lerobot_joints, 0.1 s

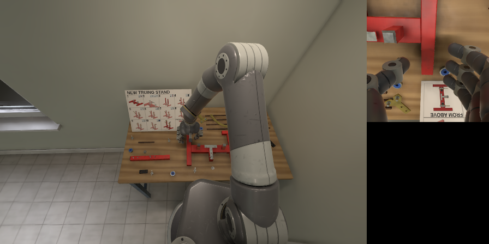R joints -18 49 14 113 -37 24 -50, 472 237 100, 0 0 -100, -18 98 0, 58, tips 0 -42 176, 30 39 178, 0 40 178, -30 40 178. Torso joints 974. Base. Camera 9 172 980, 54 12 -83, 22 -98 0
{"j1.pos": -18.0, "j2.pos": 49.4, "j3.pos": 13.8, "j4.pos": 113.5, "j5.pos": -37.0, "j6.pos": 24.1, "j7.pos": -50.4, "grip.pos": 38, "thumb_x.pos": 0.0, "thumb_y.pos": -42.0, "thumb_z.pos": 175.8, "index_x.pos": 30.3, "index_y.pos": 39.4, "index_z.pos": 178.2, "middle_x.pos": 0.0, "middle_y.pos": 39.6, "middle_z.pos": 178.2, "ring_x.pos": -30.3, "ring_y.pos": 39.8, "ring_z.pos": 177.6, "t1.pos": 973.7, "forward.pos": 0.0, "left.pos": 0.0, "turn_left.pos": 0.0}

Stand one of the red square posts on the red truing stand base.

{"j1.pos": -21.0, "j2.pos": 49.3, "j3.pos": 12.6, "j4.pos": 113.5, "j5.pos": -34.9, "j6.pos": 23.6, "j7.pos": -45.3, "grip.pos": 36, "thumb_x.pos": 0.0, "thumb_y.pos": -39.0, "thumb_z.pos": 175.8, "index_x.pos": 30.3, "index_y.pos": 36.4, "index_z.pos": 178.2, "middle_x.pos": 0.0, "middle_y.pos": 36.6, "middle_z.pos": 178.2, "ring_x.pos": -30.3, "ring_y.pos": 36.7, "ring_z.pos": 177.6, "t1.pos": 973.8, "forward.pos": 0.1, "left.pos": 0.0, "turn_left.pos": 0.0}
